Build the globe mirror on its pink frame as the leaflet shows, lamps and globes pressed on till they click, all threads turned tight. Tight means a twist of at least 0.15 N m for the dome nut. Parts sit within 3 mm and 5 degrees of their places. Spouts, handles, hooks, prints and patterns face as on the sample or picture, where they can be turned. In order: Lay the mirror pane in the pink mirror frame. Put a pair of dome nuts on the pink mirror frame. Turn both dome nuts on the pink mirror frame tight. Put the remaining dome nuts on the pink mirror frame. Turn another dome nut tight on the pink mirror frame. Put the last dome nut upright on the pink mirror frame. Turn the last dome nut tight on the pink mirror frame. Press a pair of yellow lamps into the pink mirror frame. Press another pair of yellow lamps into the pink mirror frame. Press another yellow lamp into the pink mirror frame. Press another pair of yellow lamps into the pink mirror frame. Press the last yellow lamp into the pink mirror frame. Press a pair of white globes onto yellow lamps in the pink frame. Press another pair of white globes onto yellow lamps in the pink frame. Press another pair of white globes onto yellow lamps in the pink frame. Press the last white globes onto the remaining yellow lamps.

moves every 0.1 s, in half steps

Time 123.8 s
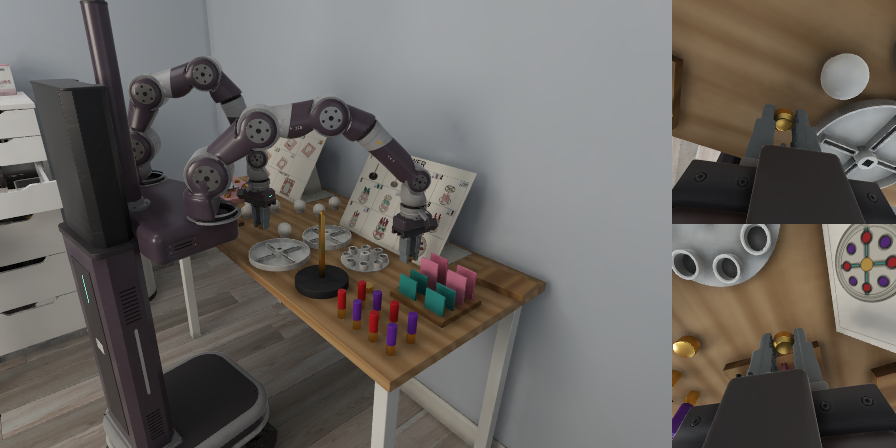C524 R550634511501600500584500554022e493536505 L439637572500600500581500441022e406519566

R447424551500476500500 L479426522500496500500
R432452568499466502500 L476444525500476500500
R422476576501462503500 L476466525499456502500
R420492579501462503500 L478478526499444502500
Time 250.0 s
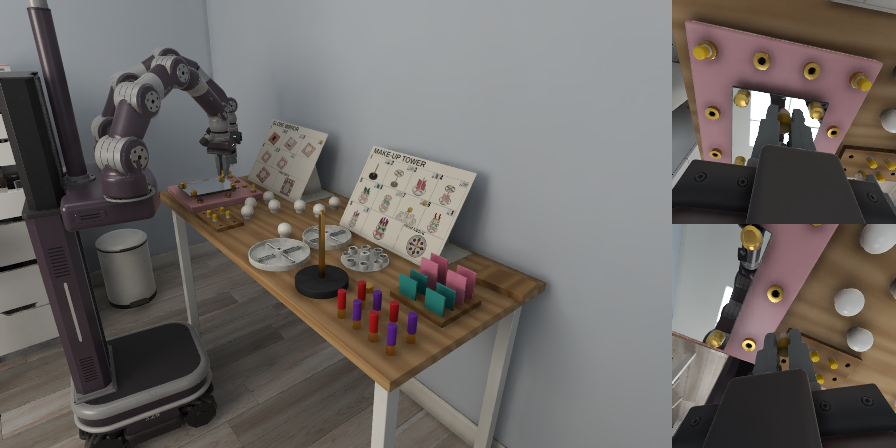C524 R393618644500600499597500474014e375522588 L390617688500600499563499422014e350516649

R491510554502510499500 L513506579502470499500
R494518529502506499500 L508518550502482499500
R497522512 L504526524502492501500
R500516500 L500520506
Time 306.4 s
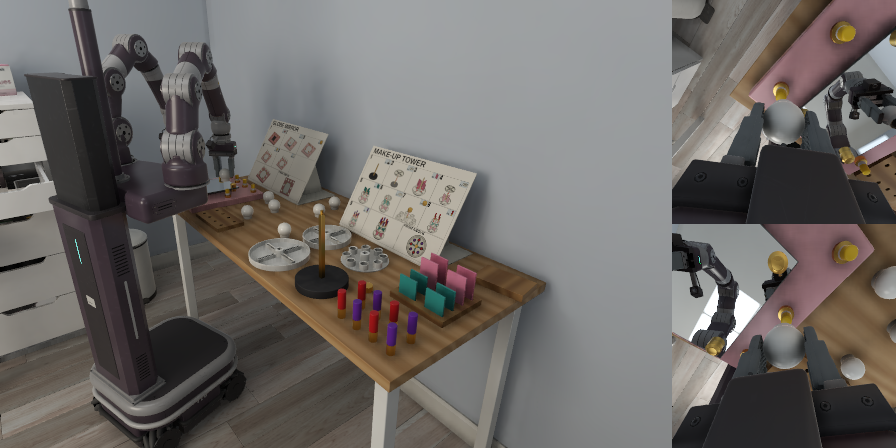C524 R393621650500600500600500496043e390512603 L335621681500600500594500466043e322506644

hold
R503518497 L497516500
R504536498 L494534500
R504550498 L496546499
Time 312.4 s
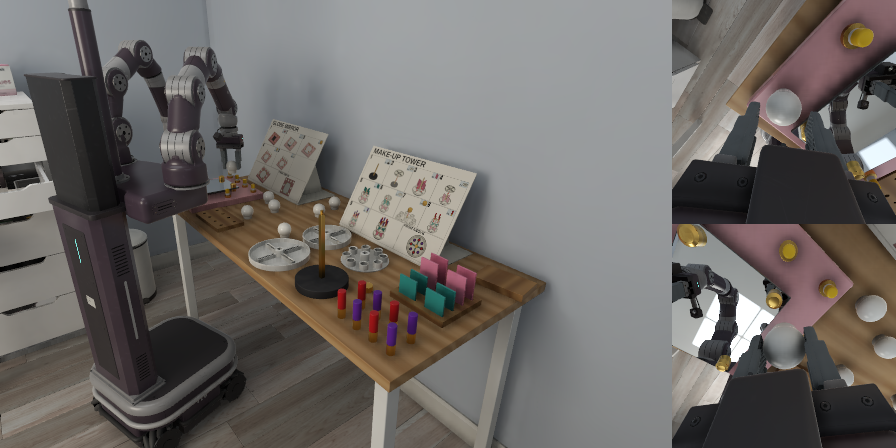C524 R398616665500600499600500492043e392516610 L335629682501600500594499466052e324510649

R527500593503506500500 L499474499
R524508578503504500500 L500478497
R516520549501504499500 L500482497
R507528525 L500486497
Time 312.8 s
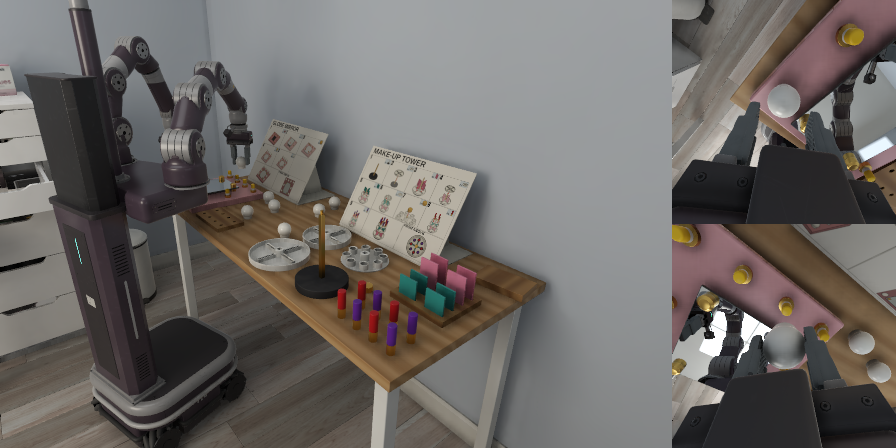C524 R403618681500600499599500488043e395527621 L334624682501600500594499466052e322508646

R502520507
hold
hold
hold
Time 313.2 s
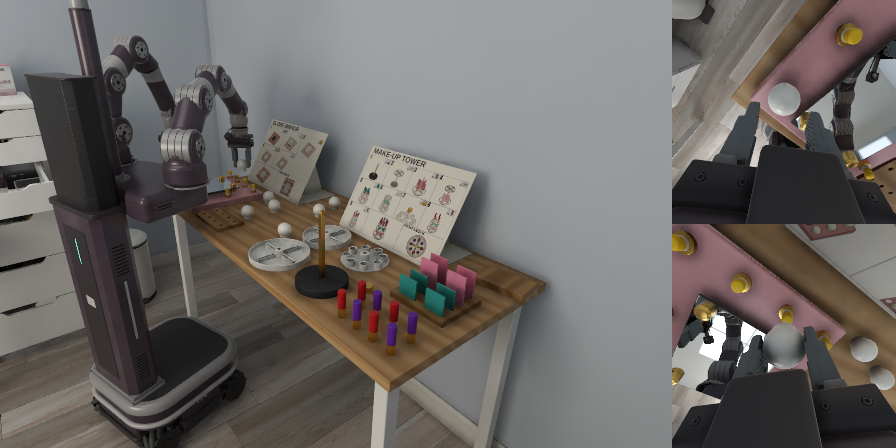C524 R403621682500600499599500488043e395529622 L334623682501600500594499466052e322507645

R503518497
R505538497
R507552498
R505556497
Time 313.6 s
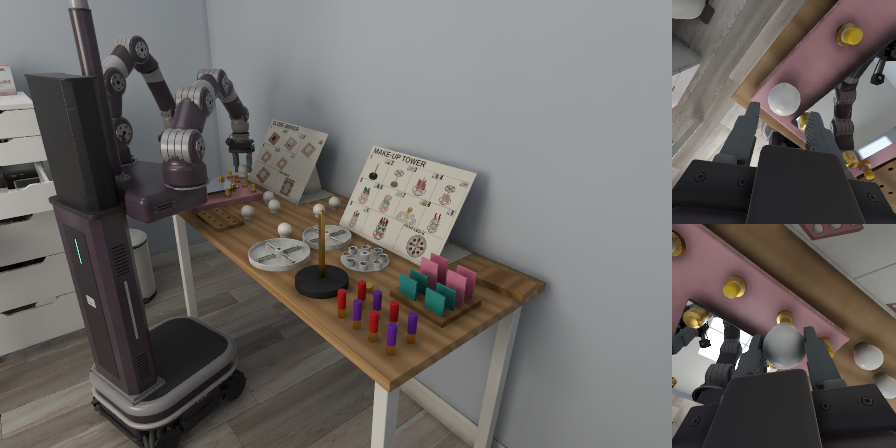C524 R404627682500600499599500488043e396533624 L334623682501600500594499466052e322507645

R503548497
R501534499503500500500
R501522499
R500516497
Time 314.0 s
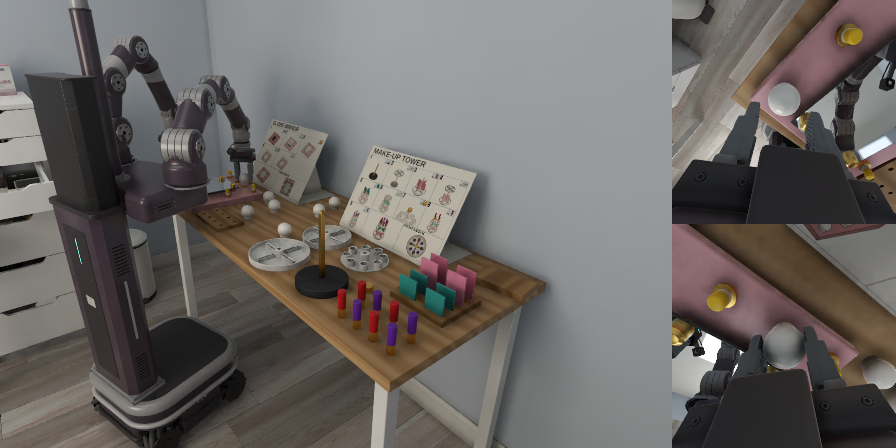C524 R404635682500600500599500488043e396537626 L334623682501600500594499466052e322507645

R500510497
hold
hold
hold
hold
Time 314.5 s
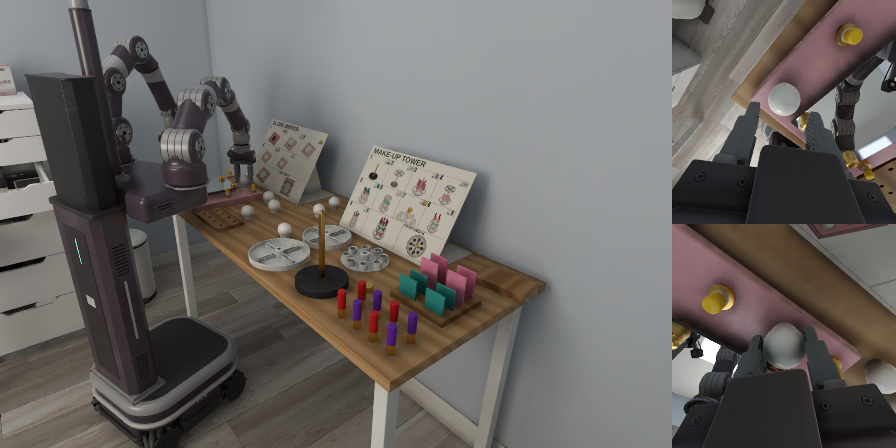C524 R404637682500600500599500488043e396538627 L334623682501600500594499466052e322507645

hold
R500504497
R500508497
R501512499
R500514500
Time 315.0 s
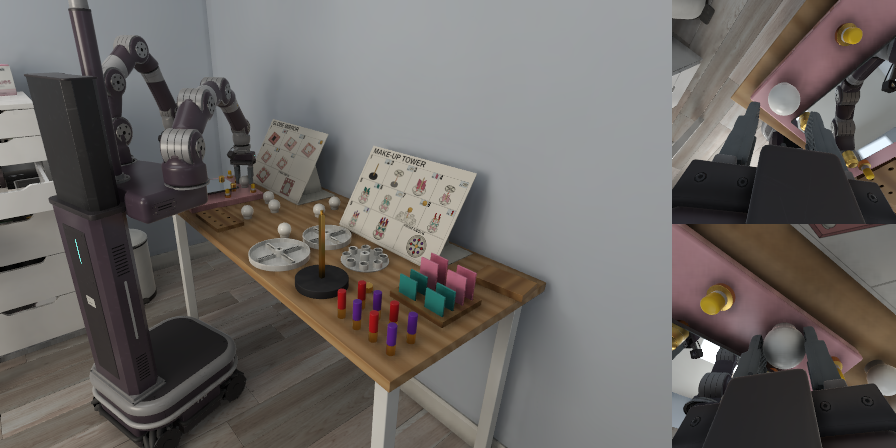C524 R404638682500600500599500488043e396539627 L334623682501600500594499466052e322507645

R500520500
R500524500
R501526499
hold
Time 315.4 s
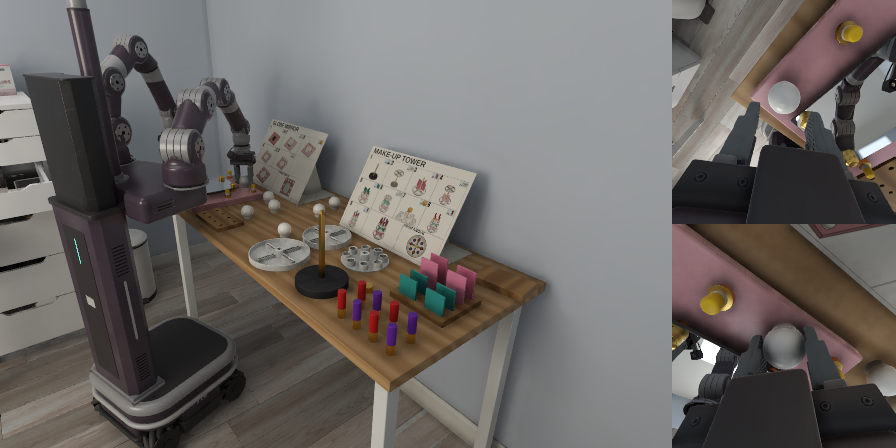C524 R404638682500600501599500488043e396539627 L334623681501600500594499466052e322507646

R501526499
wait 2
R500502500
R500498500
R499478499
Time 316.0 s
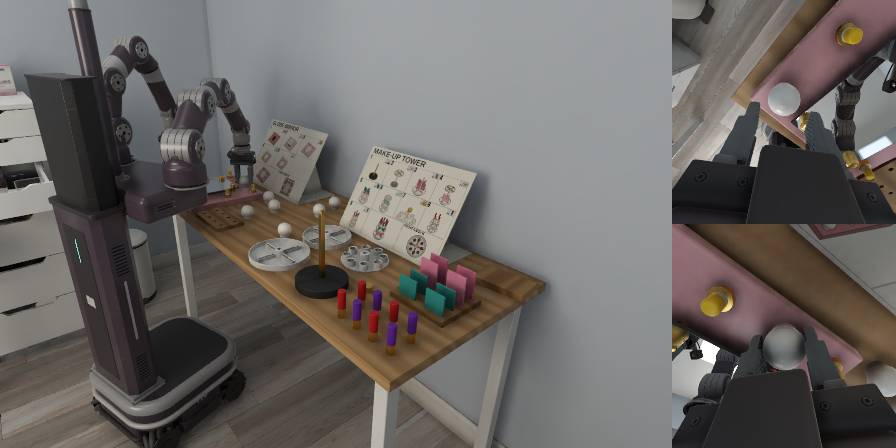C524 R404638682500600500599500488043e396539627 L334624682501600500594499466052e322508645

R498452496
R492424485
R484410470500498500500
R469422448499490501500
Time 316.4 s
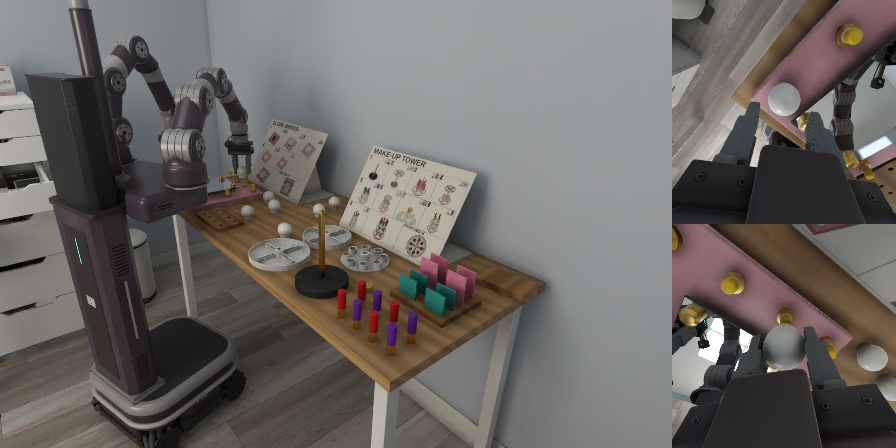C524 R403627681500600501599500488043e395529622 L334623682501600500594499466052e322507645

R455444428499482501500
R443468414497480500500
R438486404497480500500
R436496403499480501500
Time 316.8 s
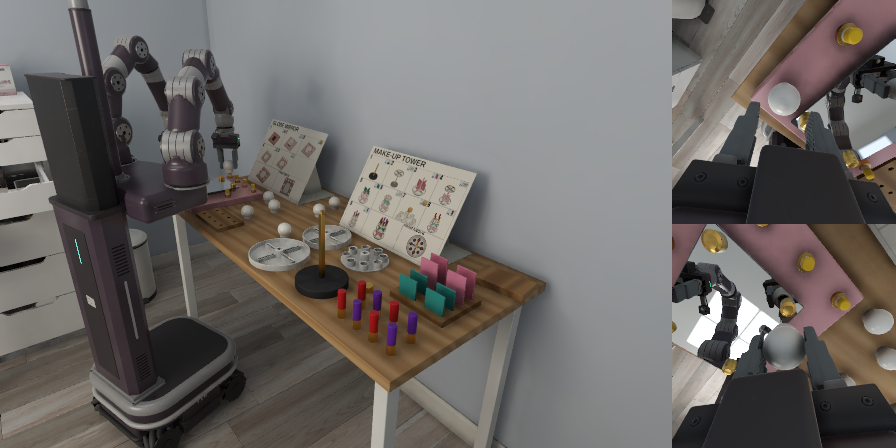C524 R393617666500600501600500500043e389515609 L334623682501600500594499466052e322507645

R438498404499480501500
R439498403499480501500
R439500403497482500500
R444502413497482500500
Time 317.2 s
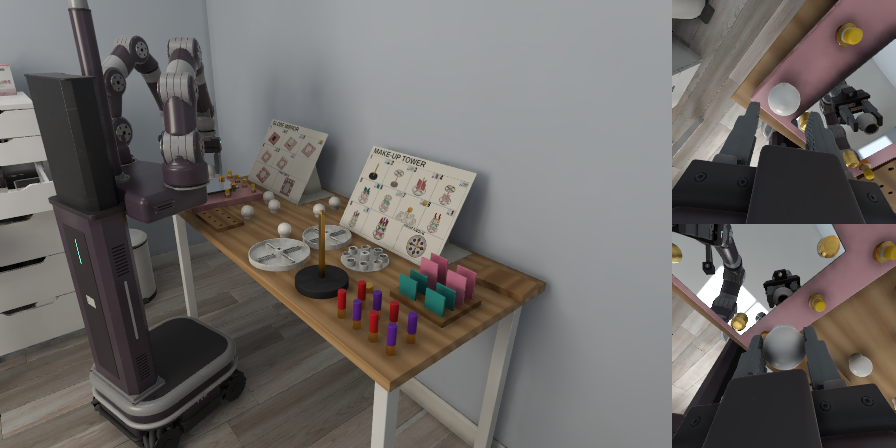C524 R378617644500600501599499515043e383508597 L334623682501600500594499466052e322507645

R453504426499484501500
R467516449499490501500
R483526474
R495522490
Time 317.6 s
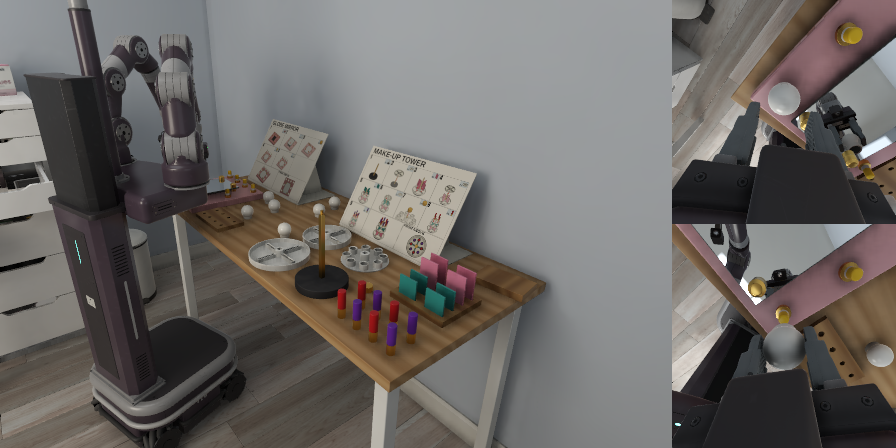C524 R371620634500600500597500523043e380507593 L334623682501600500594499466052e322507645

R500508497
hold
hold
hold
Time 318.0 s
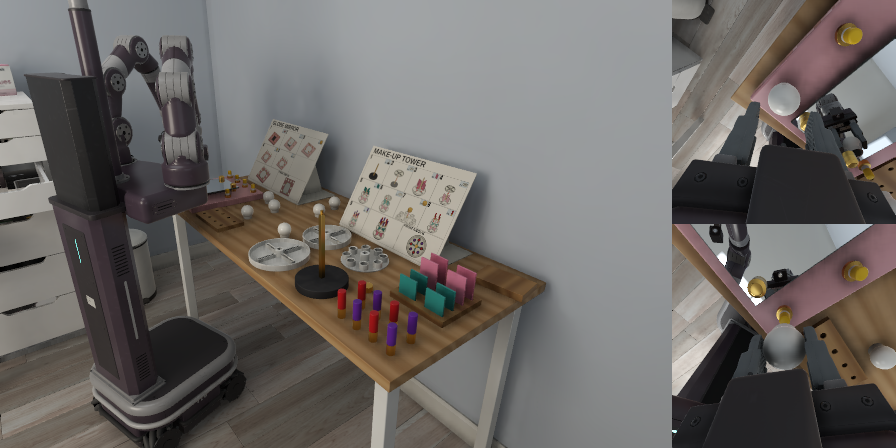C524 R371621634500600500597500523043e380507593 L334623682501600500594499466052e322507645

R501516499
R501534499
R501550499
R500552500
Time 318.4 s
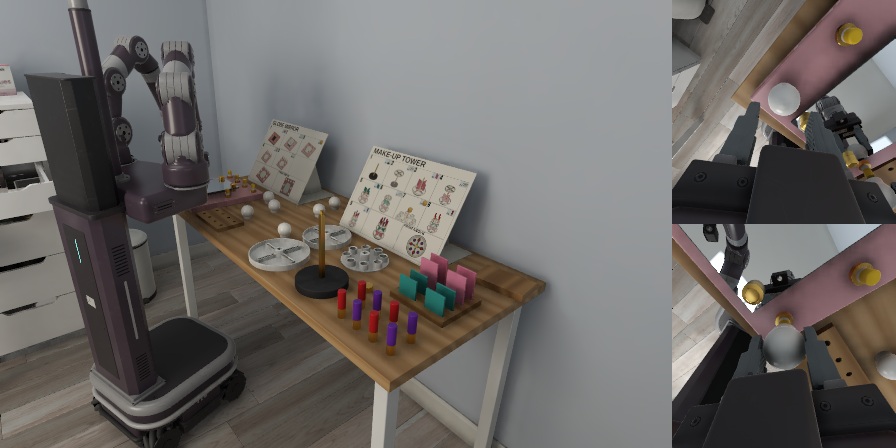C524 R371629634500600500597500523043e379511598 L334623682501600500594499466052e322507645

R501542499
R500530497
R500522497
R500516497
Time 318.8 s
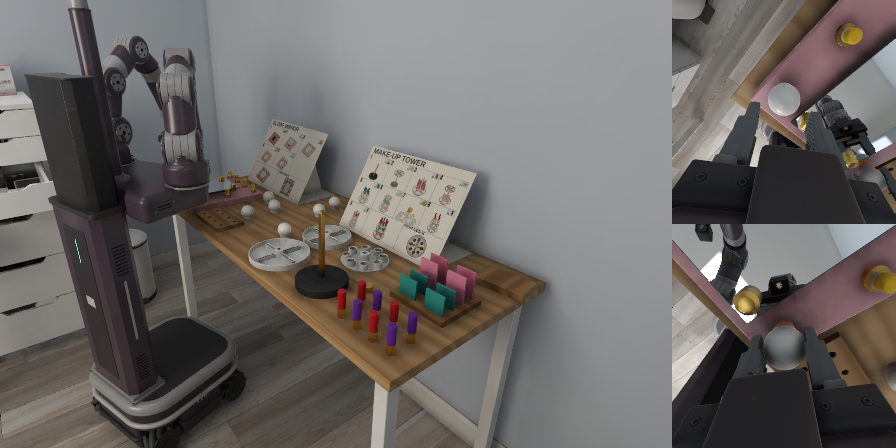C524 R371636634500600500597500523043e378516602 L334623682501600500594499466052e322507645

R501508499
hold
hold
hold
R499502499
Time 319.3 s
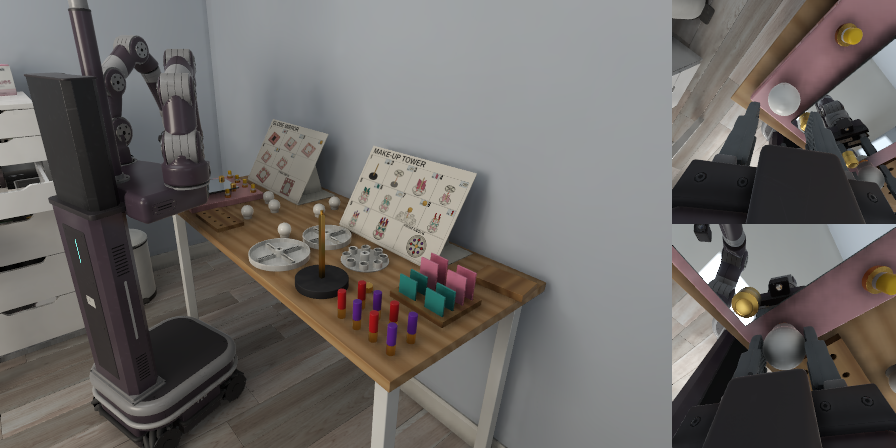C524 R371637634500600500597500523043e377517603 L334623682501600500594499466052e322507645

R499508499
R500512497
R500512497
R501512499
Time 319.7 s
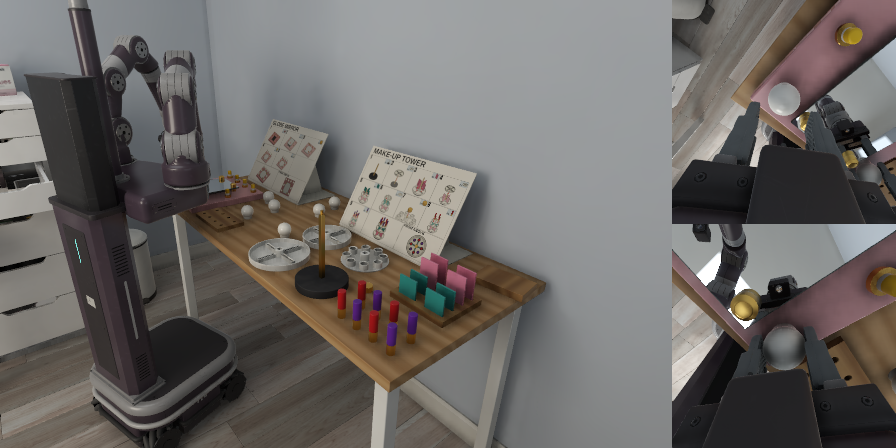C524 R371638634500600500597500523043e377518604 L334623682501600500594499466052e322507645

R501516499
R501520499
hold
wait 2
R501498499
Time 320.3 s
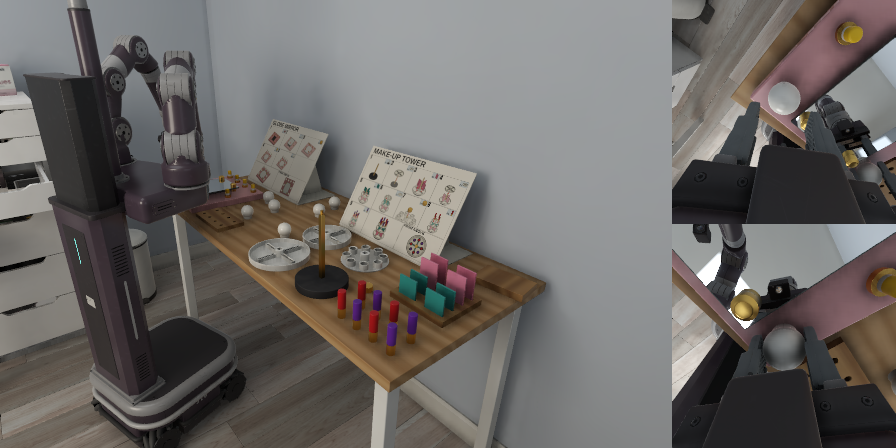C524 R371638634500600501597500523043e377518604 L334623681501600500594499466052e322507646

R501496499500500500510
R500496497500500500509
hold
hold
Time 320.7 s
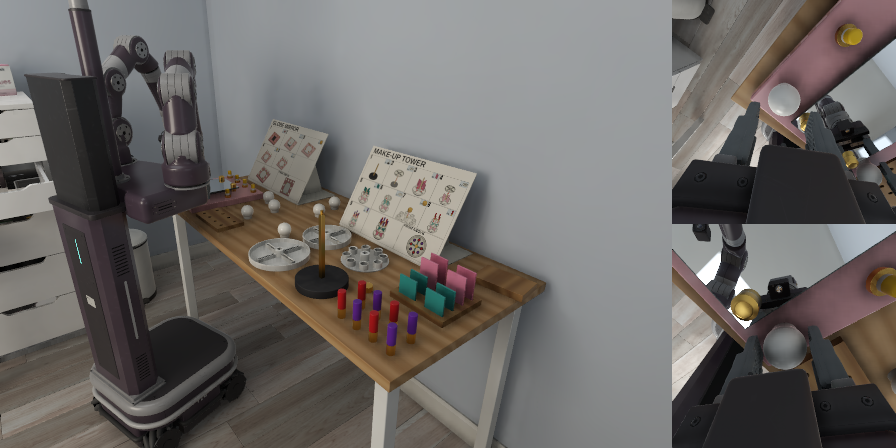C524 R371638634500600500597500523052e377518604 L334623682501600500594499466052e322507645

R501496499
R501490499
R500486497
R500490497
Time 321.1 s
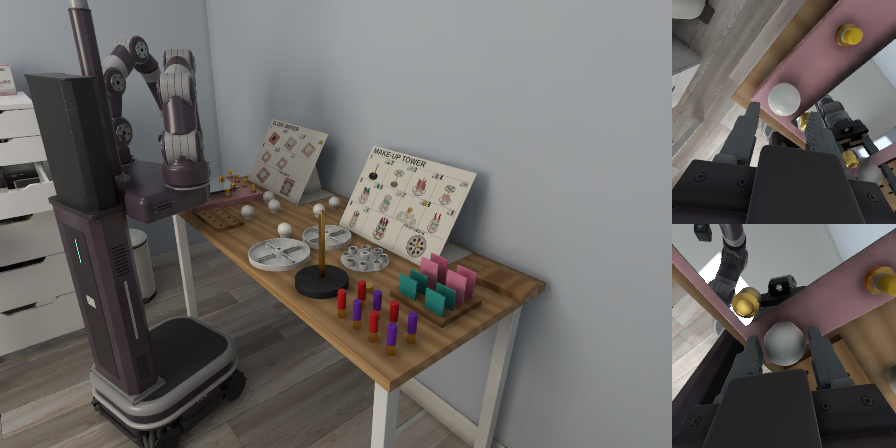C524 R371637634500600500597500523052e377517603 L334623682501600500594499466052e322507645

hold
R501498499
R501498499500500500460
R501498499500500500460
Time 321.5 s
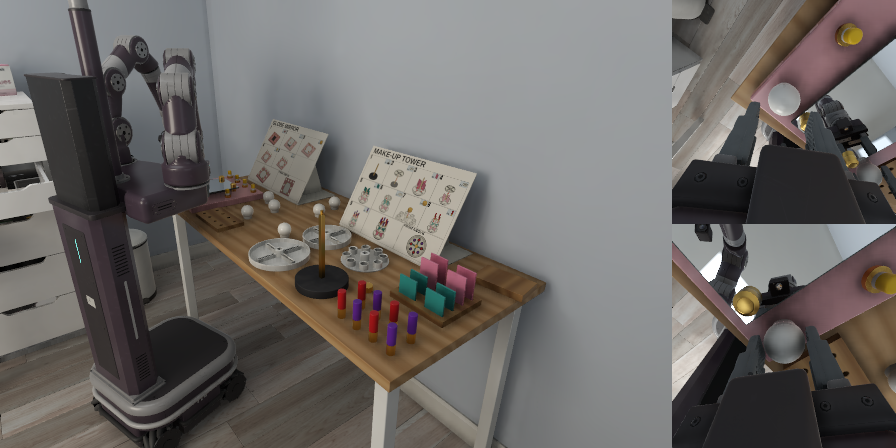C524 R371636634500600500597500523044e378516603 L334623682501600500594499466052e322507645

R500500497500500500490
R499500499500500500490
R499498499500500500490
hold
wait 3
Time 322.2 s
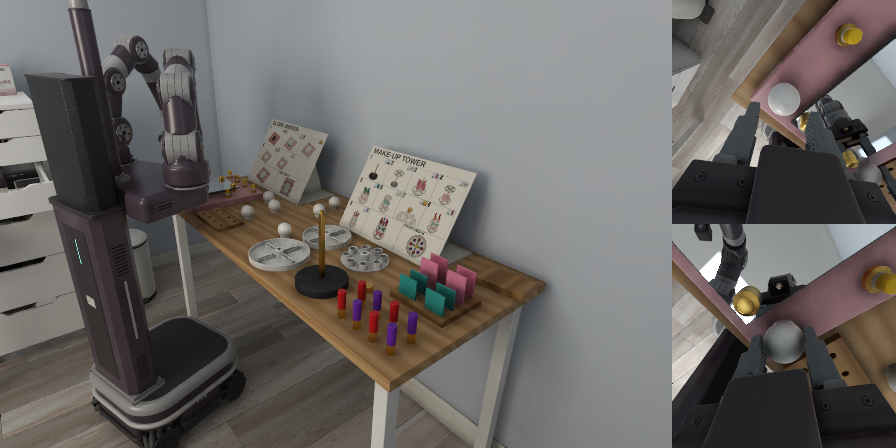C524 R371636634500600500597500523043e377516603 L334623682501600500594499466052e322507645

R501474499
R504448501
R519430517500506500500
R539428537500512500500
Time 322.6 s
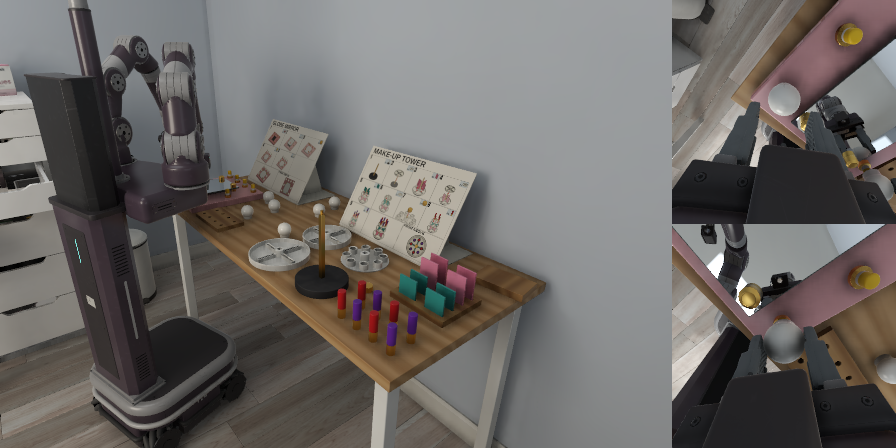C524 R373627635500600501598500522043e380511598 L334623682501600500594499466052e322507645

R559450560500518500500
R572478575500524500500
R577496582499526499500
R580498585501526499500
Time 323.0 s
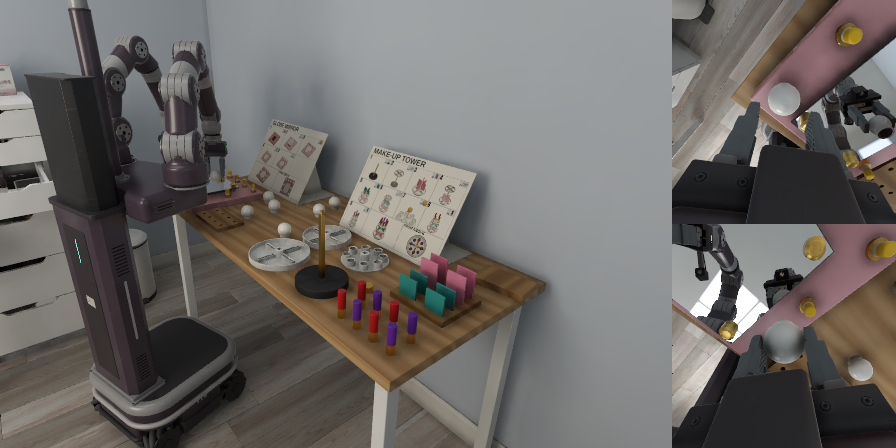C524 R386621650499600500600501506043e387512603 L334623682501600500594499466052e322507645

R577498582501526499500
R571500574501524499500
R557500559501520499500
R542500540501514499500
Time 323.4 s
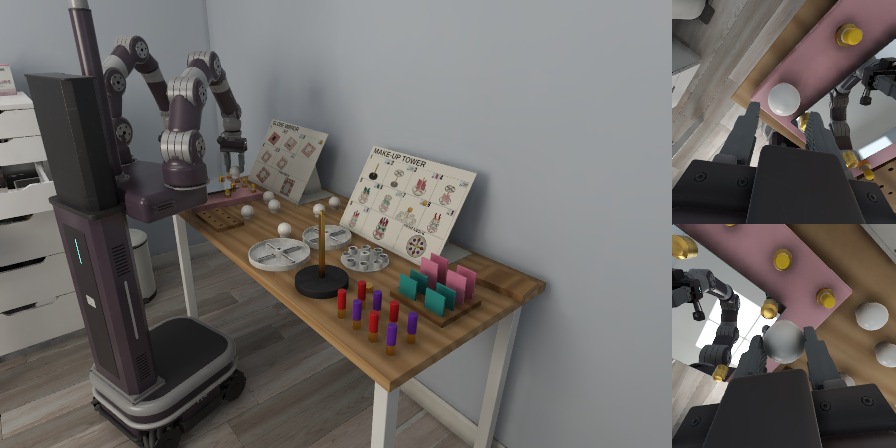C524 R401621665499600500599501490043e394519612 L334623682501600500594499466052e322507645

R522500520
hold
R500498500
hold
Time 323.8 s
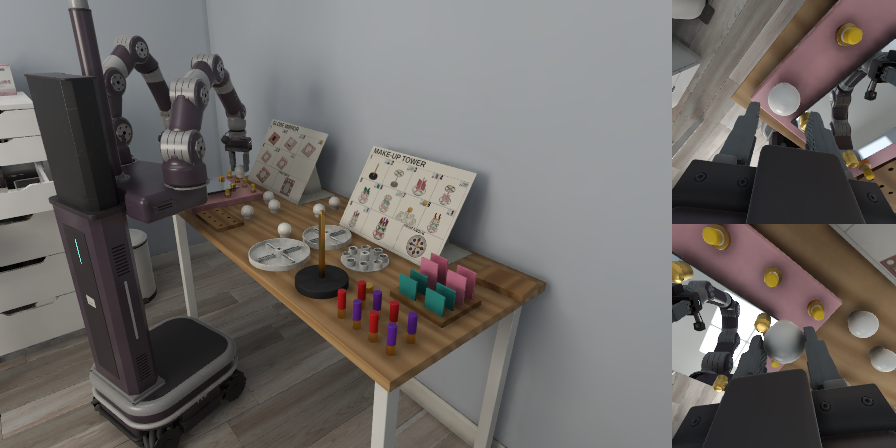C524 R404621668499600500599501487043e396520614 L334623682501600500594499466052e322507645

L501498499 B500500501
B501500508
B504501522
B507501538
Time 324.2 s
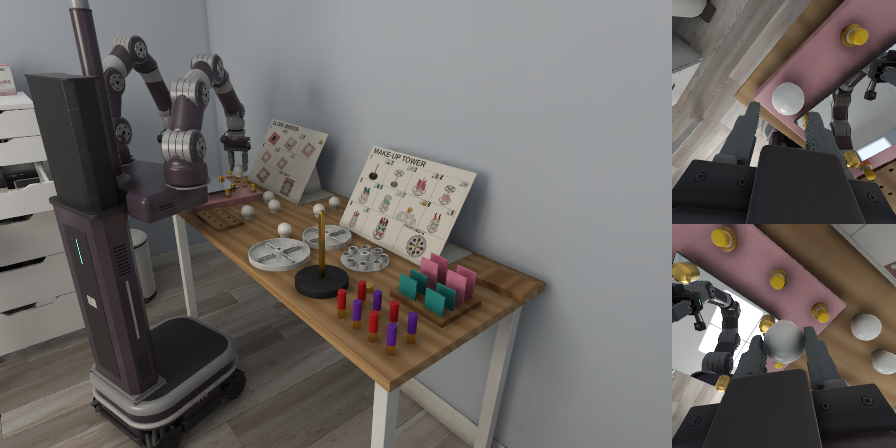C524 R401620670499600500599501490043e395520616 L332623682500600500595500469052e321507645

B510502552
B512502563
B513503570
B513503572
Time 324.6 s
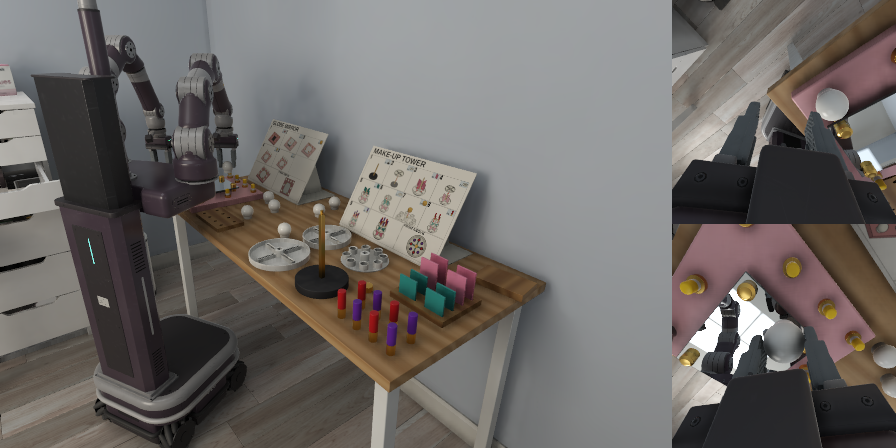C524 R385621684499600500600501507043e388520629 L314623683501600500599499486052e310507645

B512503571
B511502566
B510502556
B508501544
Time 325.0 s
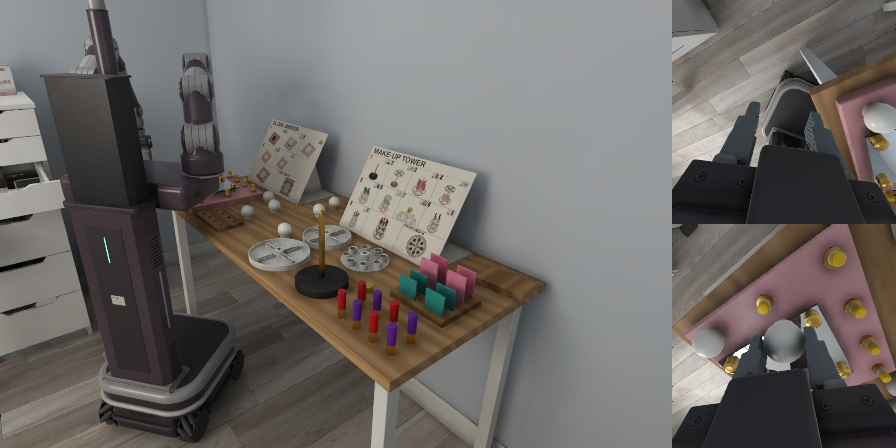C524 R364621695500600500597500526043e378520642 L295623681501600500600499505052e298507642

B506501529
B503500514
hold
hold
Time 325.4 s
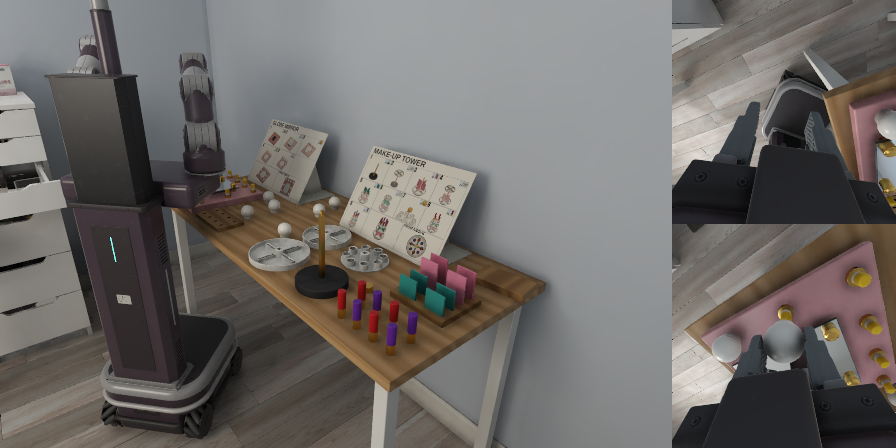C524 R358621697500600500595500531043e374520645 L290623680501600500599499511052e295507641

hold
hold
hold
R502514499
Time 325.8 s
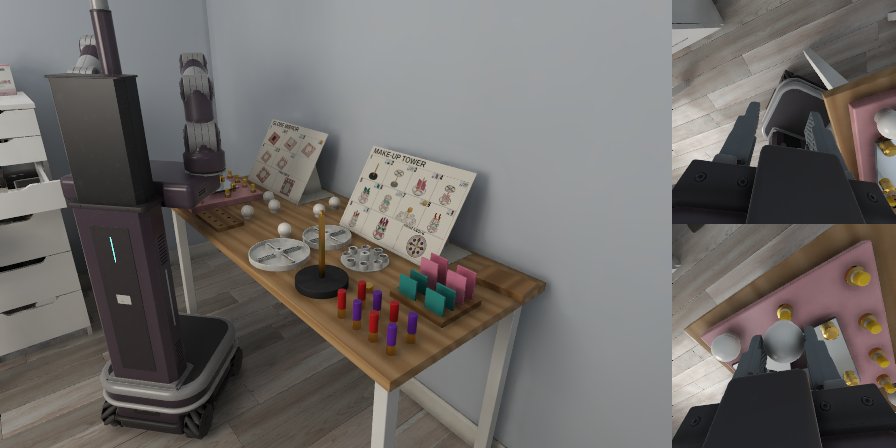C524 R358621697499600500595501531043e375520645 L290623680501600500599499510052e295507642

R504532498
R504544500
R502546499
R501538497
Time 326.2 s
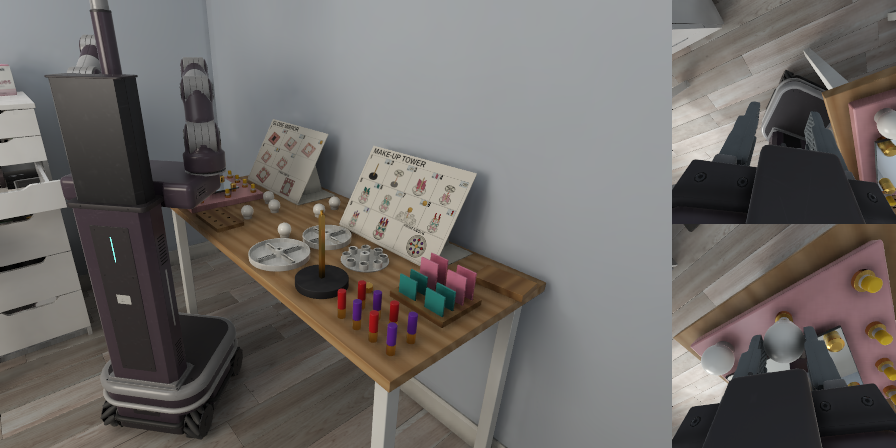C524 R359629697500600499595501531043e374525648 L290623680501600500599499510052e295507642

R502526499
R502518499
R501516497
hold
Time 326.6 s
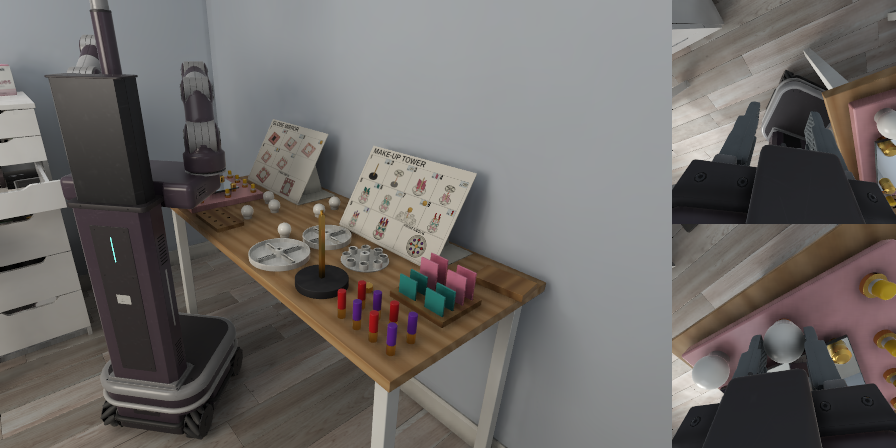C524 R359634698499600500595501531043e373528650 L290623680501600500599499510052e295507641

R501502497
hold
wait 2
R501504497
R501510497
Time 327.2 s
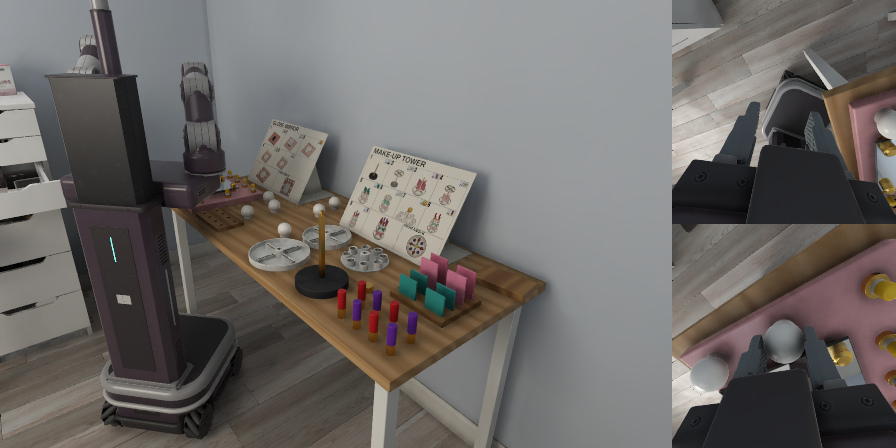C524 R359635698500600500595500531043e373528650 L290623680501600500599499510052e295507641

R501512497
R499512498
R500516500
R500520500
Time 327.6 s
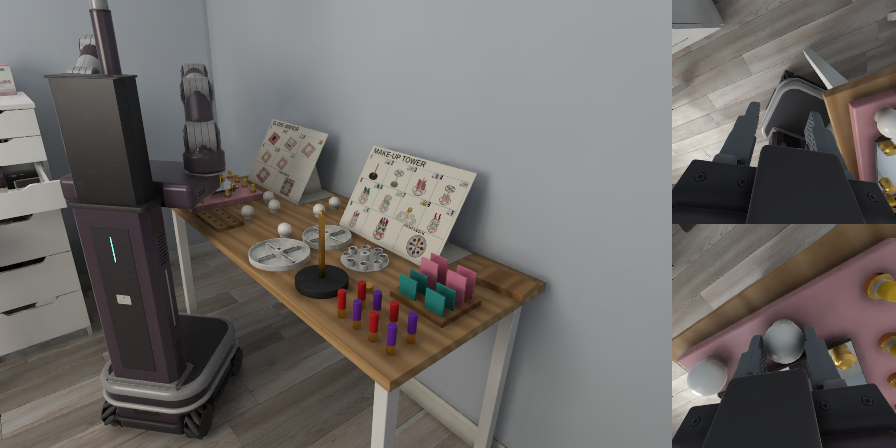C524 R359636697500600500595500531043e373529651 L290623679501600500599499510052e295507642

R500522500
R502524499
hold
hold
R500500500
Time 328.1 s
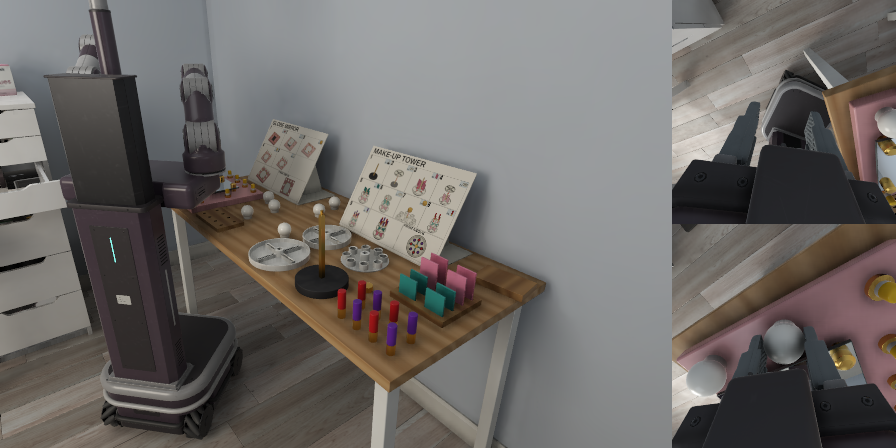C524 R359636697499600500595500532043e373530651 L290623679501600500599499510052e295507642

R500494500
R500476500
R503452497
R514426496
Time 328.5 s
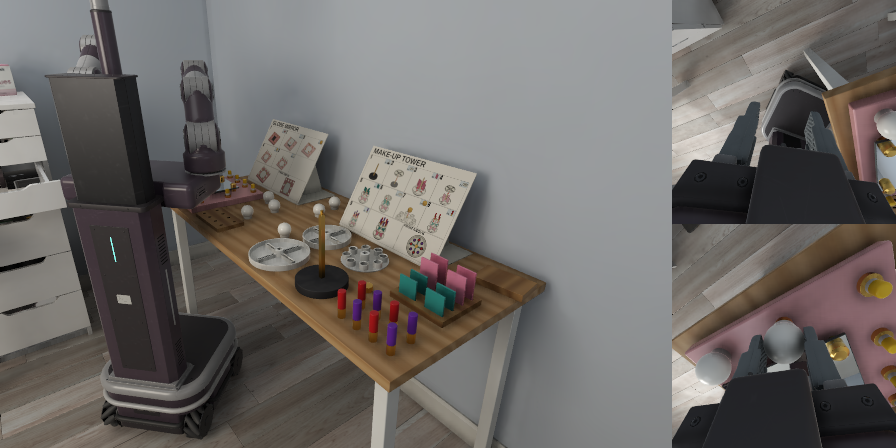C524 R359630698499600500595501531043e373526649 L290623680501600500599499510052e295507641

R529414497500502500500
R556424500500512500500
R582446500497524499500
R600472500497530499500
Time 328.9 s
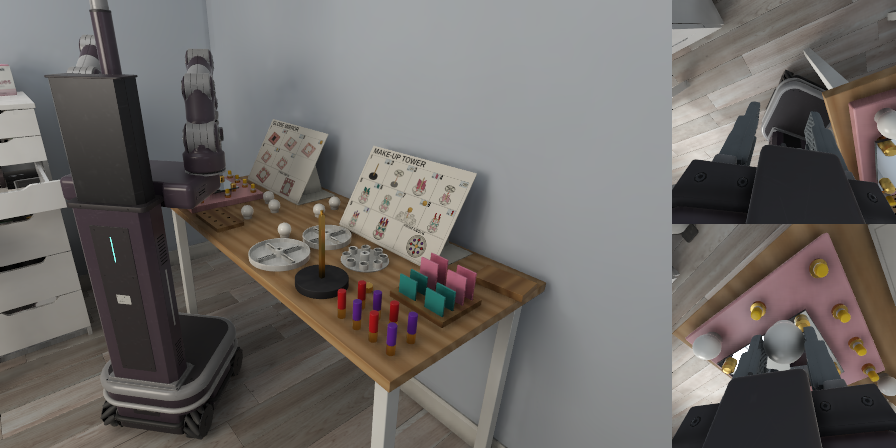C524 R372616698499600500598501520043e381517643 L290623680501600500599499510052e295507642

R605490502499528498500
R598500500499526498500
R582506500501522497500
R552518500502514499500
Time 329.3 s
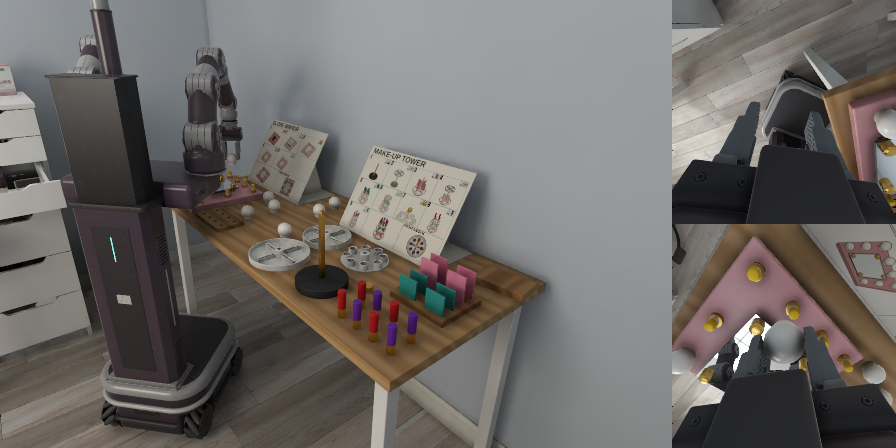C524 R389617698499600500600501504043e390516643 L290623680501600500599499510052e295507641

R525526498
R508520499
hold
hold
hold
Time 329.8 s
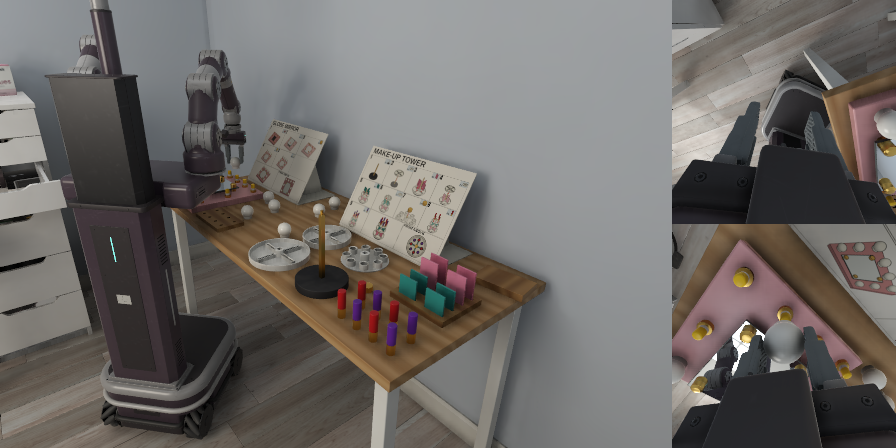C524 R392621698499600500600501502043e392518645 L290623680501600500599499510052e295507641

R501516497
R503534497
R503546497
R503548497
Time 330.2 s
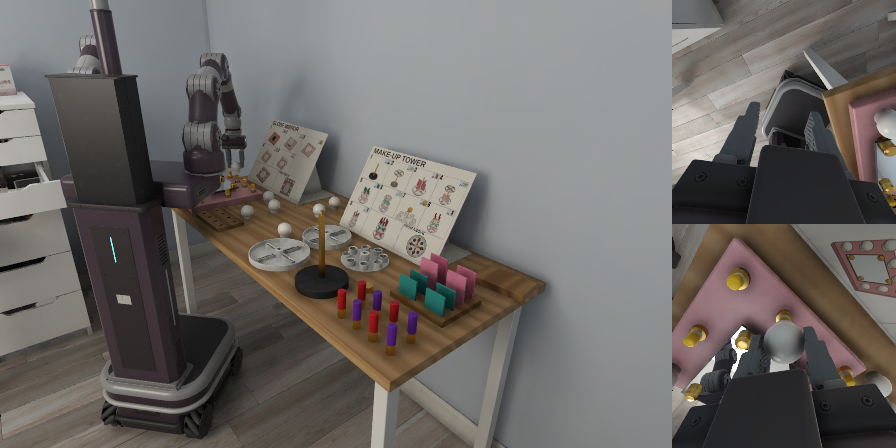C524 R392627698499600500600501502043e392521647 L290623680500600500599499510052e295507641

R501542497
R501528497
R500520496
R499516498
